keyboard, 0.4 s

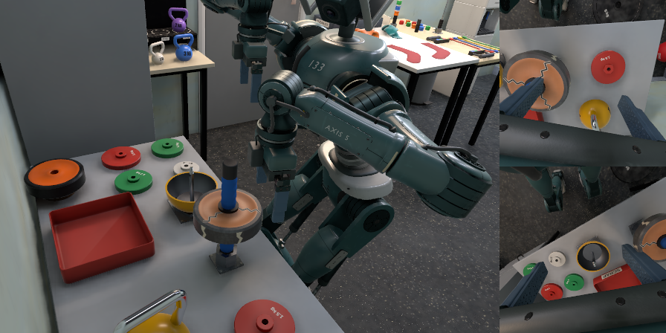R 21 372 923, 0 100 0, 22 0 -98, 110. L 65 452 591, 0 100 0, 22 0 -98, 110. Base. Camera 1507, 3 55 83, 100 -6 0

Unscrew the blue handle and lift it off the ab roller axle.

B 15 42 -2.3
